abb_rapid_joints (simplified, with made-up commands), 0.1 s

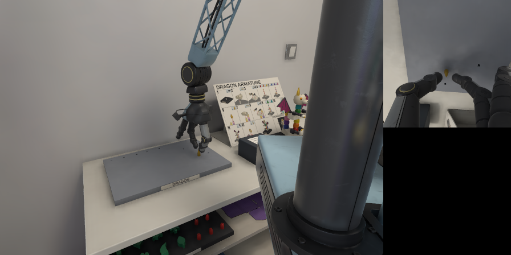R joints -34 39 10 112 -13 30 13, 516 407 64, 1 0 -100, 77 64 0, 22, tips 0 -23 175, 30 117 163, 0 22 178, -30 125 157. Torso joints 516. Camera -233 291 409, 93 17 -34, 17 -98 -4
MoveAbsJ [-33.8,38.9,10.2,111.8,-13.3,30.2,13.3], v10, fine, tool0;
g_MoveTo 21.6;
Set_thumb [0.0,-23.2,175.3];
Set_index [30.3,117.2,163.4];
Set_middle [0.0,21.7,177.7];
Set_ring [-30.3,124.8,156.8];
Set_torso [515.6];

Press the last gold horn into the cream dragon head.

MoveAbsJ [-34.2,40.2,9.6,111.9,-13.7,28.7,13.7], v100, fine, tool0;
g_MoveTo 15.7;
Set_thumb [0.0,-19.2,175.3];
Set_index [30.3,124.8,156.9];
Set_middle [0.0,17.7,177.7];
Set_ring [-30.3,125.2,156.3];
